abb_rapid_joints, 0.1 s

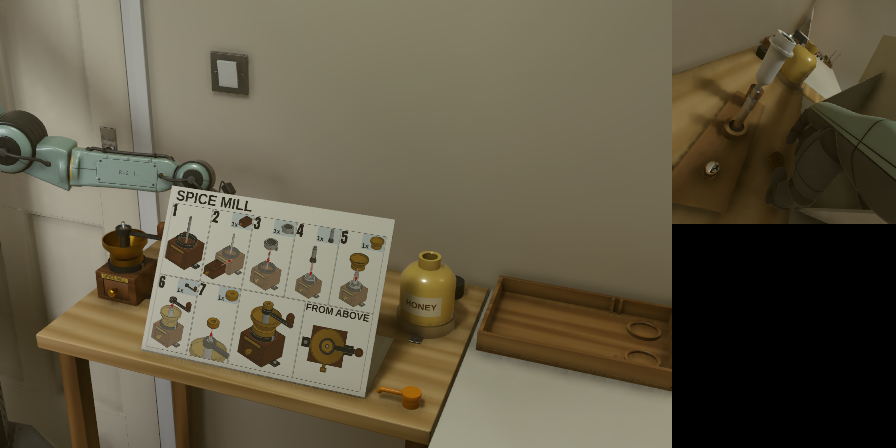R joints -74 42 43 -19 -51 31, 323 725 25, 2 2 -100, 64 77 3, 28, tips 22 23 129, 22 89 130, 8 53 89, -13 48 80. Torso joints 727. Base. Camera 1734 482 848, -87 24 -43, 26 97 2
MoveAbsJ [-74.0,42.2,43.2,-18.8,-50.9,31.0], vmax, fine, tool0;
g_MoveTo 28.2;
Set_thumb [22.2,23.5,128.8];
Set_index [22.2,89.0,130.5];
Set_middle [7.9,52.6,89.4];
Set_ring [-13.4,48.3,79.5];
Set_torso [726.7];
Set_base [0.0,0.0,0.0];

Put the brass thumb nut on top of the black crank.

MoveAbsJ [-74.1,42.9,40.5,-19.4,-49.0,31.9], vmax, fine, tool0;
g_MoveTo 22.6;
Set_thumb [22.2,28.0,128.8];
Set_index [22.2,84.6,130.5];
Set_middle [7.9,52.6,89.5];
Set_ring [-13.5,48.1,78.9];
